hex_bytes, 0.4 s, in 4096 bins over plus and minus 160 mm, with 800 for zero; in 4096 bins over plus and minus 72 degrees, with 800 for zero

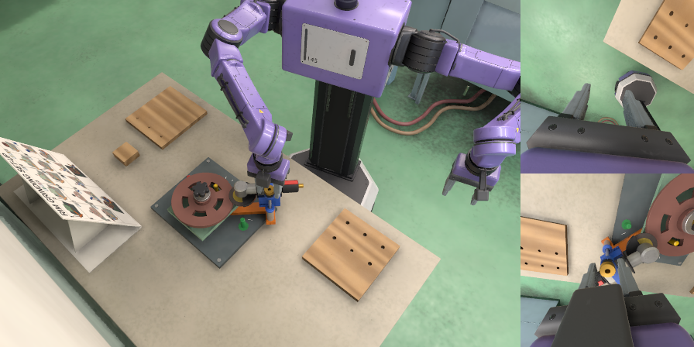R -15 954 606, 0 100 0, -94 0 35, 38. L 468 943 574, 0 100 0, -91 0 42, 59. Base. Camera 1965, -3 82 57, 100 4 0

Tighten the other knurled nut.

8057FD8037FE7FFC88FFF8008008008008008005EC800800800
